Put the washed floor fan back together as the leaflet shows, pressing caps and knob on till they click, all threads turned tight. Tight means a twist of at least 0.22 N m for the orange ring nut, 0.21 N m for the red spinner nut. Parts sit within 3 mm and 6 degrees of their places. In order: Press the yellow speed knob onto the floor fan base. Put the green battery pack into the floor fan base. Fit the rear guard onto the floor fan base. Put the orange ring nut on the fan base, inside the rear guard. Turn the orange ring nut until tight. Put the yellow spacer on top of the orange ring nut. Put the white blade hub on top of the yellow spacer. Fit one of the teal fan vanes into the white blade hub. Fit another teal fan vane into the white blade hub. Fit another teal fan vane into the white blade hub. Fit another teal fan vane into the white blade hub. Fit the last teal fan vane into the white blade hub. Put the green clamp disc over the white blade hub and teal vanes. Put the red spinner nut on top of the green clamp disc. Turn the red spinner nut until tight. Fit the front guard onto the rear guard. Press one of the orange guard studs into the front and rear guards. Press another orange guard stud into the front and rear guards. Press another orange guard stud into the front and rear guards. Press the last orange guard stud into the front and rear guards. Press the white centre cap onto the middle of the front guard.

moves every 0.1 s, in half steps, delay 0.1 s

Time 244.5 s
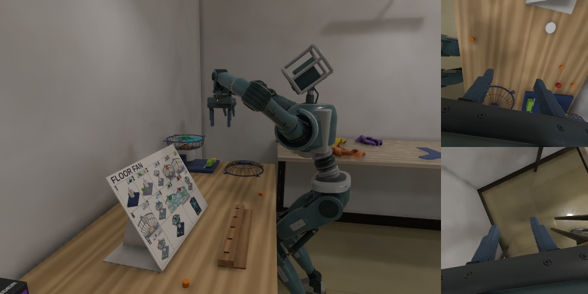C513 R513552725515591539593500464052e574517681 L500544546500600500404500527068e533508480

B497497574
B497497578
B497498580
B497498581
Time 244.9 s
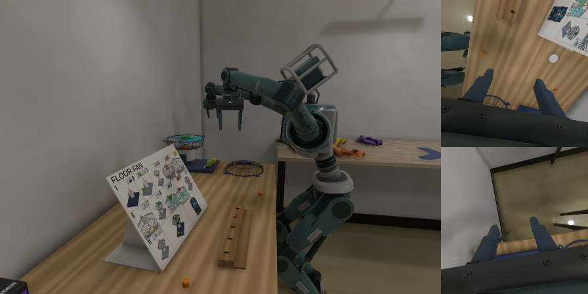C513 R483552699506591542599500486052e553517669 L511544521500600500400500505068e557508464

B497497580
B496497578
B497498575
B497498571
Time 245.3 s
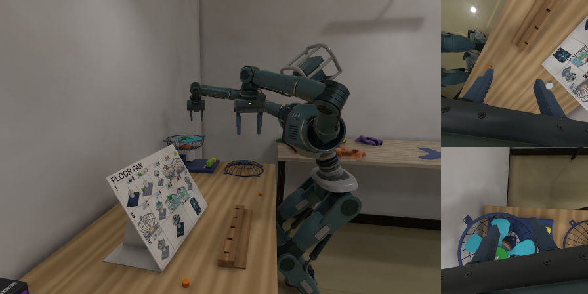C513 R459552664496591542599499510052e534517652 L529544498500600500402500481068e588508454

B497498566
B497498559
B498498552
B499498544
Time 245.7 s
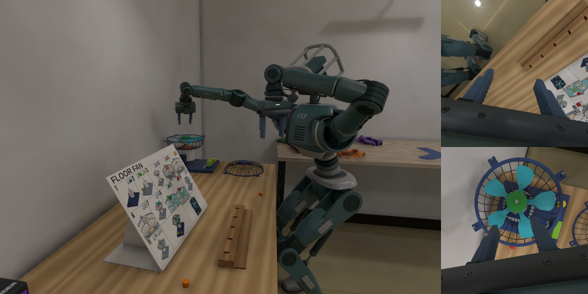C513 R446552631488591541595500530052e522517634 L548544483500600500408500461068e614508451

B499499535
B499500525
B499500516
B500500507
